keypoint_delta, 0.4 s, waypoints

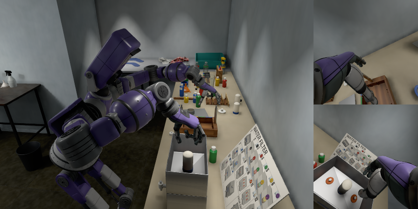R 95 475 680, 1 100 0, 100 -1 -9, 45, tips 15 17 124, 24 77 126, 6 77 126, -10 40 66. L 296 585 1219, 0 100 0, -100 0 -8, 96, tips 15 12 123, 24 -106 124, 6 -106 125, -10 -40 66. Base. Camera 818, -2 43 90, 100 4 0

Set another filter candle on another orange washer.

R500499501495501499504501499t500500500i500500500m500500500r500500500 L500500501499500498499500498t500500500i500501500m500501500r500500500 B502546487
